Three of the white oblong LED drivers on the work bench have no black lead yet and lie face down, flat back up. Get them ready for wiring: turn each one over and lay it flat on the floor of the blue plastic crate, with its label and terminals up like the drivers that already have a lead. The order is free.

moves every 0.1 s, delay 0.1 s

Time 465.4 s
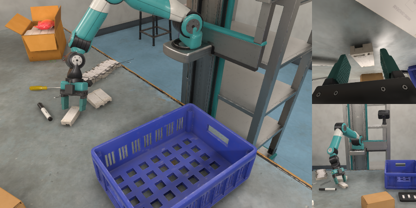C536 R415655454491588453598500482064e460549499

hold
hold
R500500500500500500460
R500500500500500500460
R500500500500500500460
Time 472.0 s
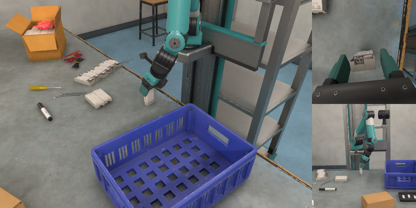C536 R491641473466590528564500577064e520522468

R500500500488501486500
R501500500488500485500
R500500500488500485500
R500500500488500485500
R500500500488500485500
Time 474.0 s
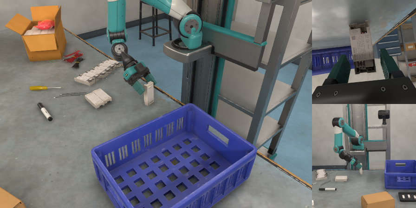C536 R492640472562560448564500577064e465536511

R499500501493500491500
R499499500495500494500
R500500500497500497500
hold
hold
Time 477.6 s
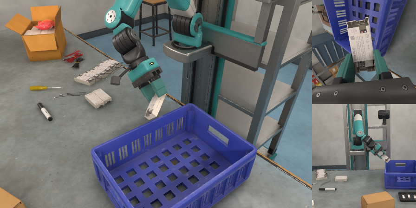C536 R501610409548574453435566539040e499521480

R504501476494487512500
R504501477494487512500
R504502476494487512500
R504502476494486512500
R504503475494486511500
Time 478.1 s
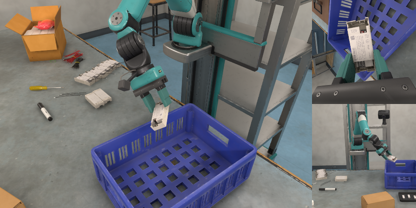C536 R503611396542579455416552513040e502525472

R503503475494486511500
R503504475495487511500
R504504474495486512500
R504505473495486512500
R504505473495486511500
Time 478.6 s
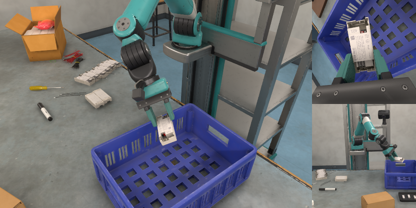C536 R505613383536583458407533485040e505531464

R505506472496485511500
R505507473496485511500
R505508471496485511500
R504509471496485510500
R504509473496487509500
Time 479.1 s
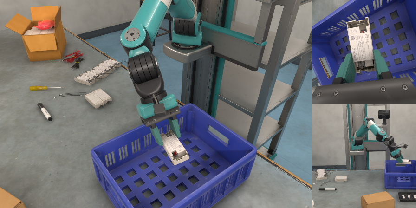C536 R508616368530587461410512457040e508543453

R504508477497489508500
R503507481498491506500
R501505487498494504500
R501503493
hold
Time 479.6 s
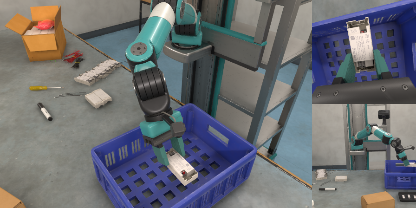C536 R509620358527589462418500442040e509553448

R500499500500500500500
hold
hold
R500511500
R500523500
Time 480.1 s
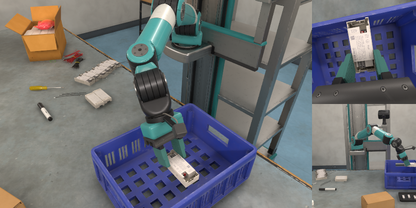C536 R509621357527589462418500442040e509554447

R500534500
R500538500
R500543500
R500543500
R500537501
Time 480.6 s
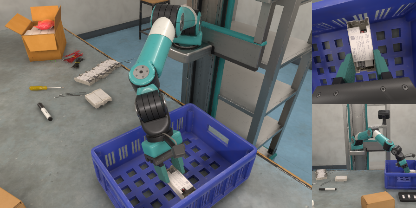C536 R509638357527589463418500442040e509562444

R500529500
R500521500
R500515500
R500506500
R500502500500500500516
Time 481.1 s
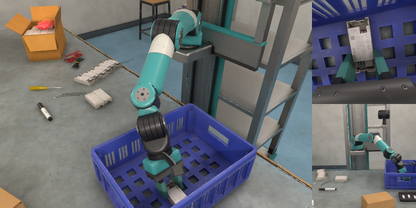C536 R509653357527589462418500442040e508571442

hold
R500501501
hold
hold
hold
R500488500
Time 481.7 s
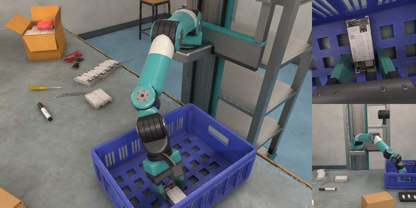C536 R509653357527589462418500442056e508572442

R500476500
R499463501
R499457501
R498449502501500501500
R497448504503499502503
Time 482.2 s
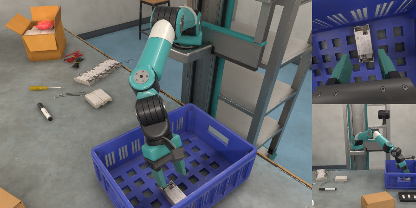C536 R509633358526589463418500443056e509559446

R494450509505499503500
R489456516507500505500
R481475529510499508500
R473495540512499510503
R469506546513499510500
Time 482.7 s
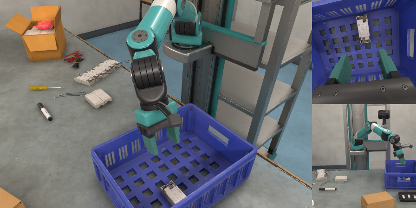C536 R501617370516596476419499441062e510544453

R469507548512499509500
R468509548511499508500
R467509549511499509504
R468508548511499509500
R468508548511500508500
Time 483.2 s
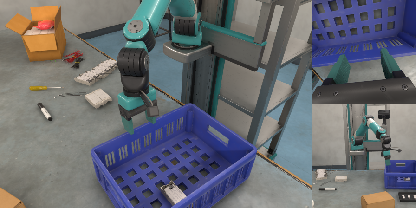C536 R484620395501600496420498440066e509533461

R467509548511500508500
R468509548510499508503
R468509549510499508500
R468508547510499507500
R467509548510499507500
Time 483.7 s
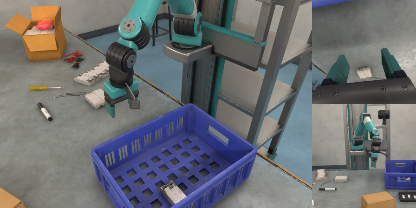C536 R467624420488598513421499439069e505528466

R468509547509499507503
R469510546508500506500
R468510547508500506500
R468510547508499506500
R468510548507499506500
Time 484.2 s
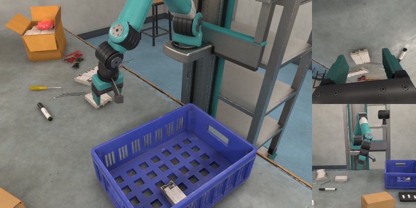C536 R451629445478594527422499438072e498528471

R469511546507500505500
R470511545506500504503
R473511541505499504500
R478509534504499504500
R482507526504500503500
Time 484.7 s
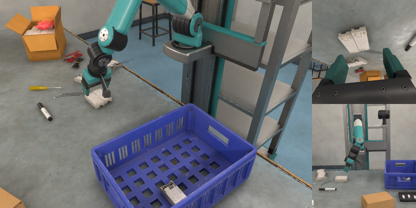C536 R436634467471589535422500437075e489530476

R487505519503500502500
R493503510
hold
R500500500
hold
R501501499
R505507495498500498500
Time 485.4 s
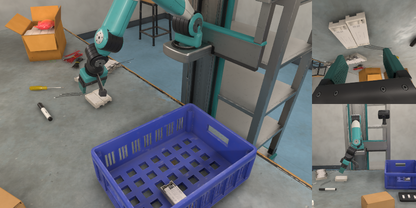C536 R433636472469587538422500437075e487532477

R511515489495500496500
R516523484493500494500
R519529480491500493500
R517531481491500493500
R514530485493500494500
